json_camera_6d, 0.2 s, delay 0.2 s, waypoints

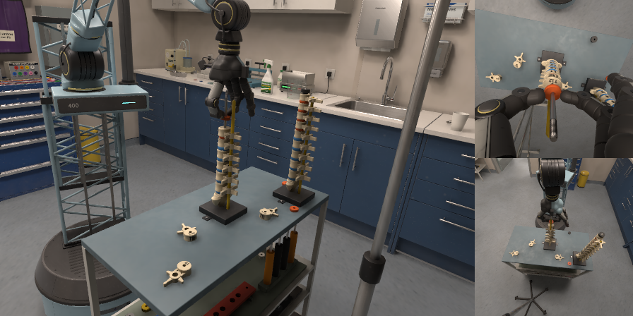R -35 -127 951, -7 92 40, 56 -29 78, 23, tips 0 -26 158, 30 100 173, 0 21 161, -30 101 173. Camera 557, 6 -93 -36
{"arm": {"position": [-0.035, -0.127, 0.951], "rotation": [-0.828, -0.274, 0.490, 0.557, -0.294, 0.777], "gripper": 0.023, "thumb": [0.000, -0.026, 0.158], "index": [0.030, 0.100, 0.173], "middle": [0.000, 0.021, 0.161], "ring": [-0.030, 0.101, 0.173]}}

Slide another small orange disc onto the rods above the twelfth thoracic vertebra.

{"arm": {"position": [-0.037, -0.104, 0.960], "rotation": [-0.828, -0.271, 0.491, 0.557, -0.294, 0.777], "gripper": 0.009, "thumb": [0.000, -0.023, 0.156], "index": [0.030, 0.100, 0.173], "middle": [0.000, 0.015, 0.159], "ring": [-0.030, 0.101, 0.173]}}
